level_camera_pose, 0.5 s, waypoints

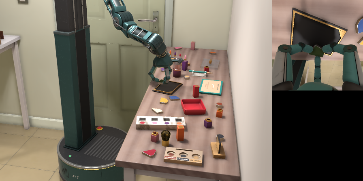R 137 678 1614, 2 100 -2, -64 0 -77, 31, tips 0 -23 136, 21 12 137, -21 12 137. Base. Camera 710, 0 41 91, 100 0 0
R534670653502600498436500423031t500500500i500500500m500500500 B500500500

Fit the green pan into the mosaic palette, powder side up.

R534671654500600500434500425016t500501499i495497497m505497497
